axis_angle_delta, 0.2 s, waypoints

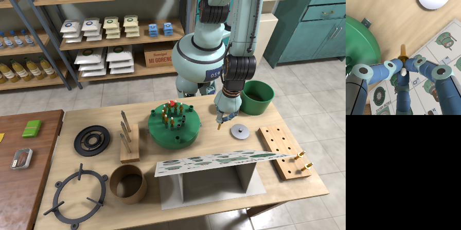R 388 -228 182, 1 1 -100, 99 -14 0, 4, tips 0 -10 146, 9 5 146, -8 4 146. Base. Camera 654 -610 766, -52 30 -80, 52 86 -1

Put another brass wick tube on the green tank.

position: -3.5 -4.0 0.5; rotation: -0.53 0.48 0.70 0.7; gripper: 0.3; thumb: 0.0 1.5 -0.8; index: -1.9 -1.1 -1.3; middle: 2.0 -1.1 -1.4
base: 0.0 0.0 0.0
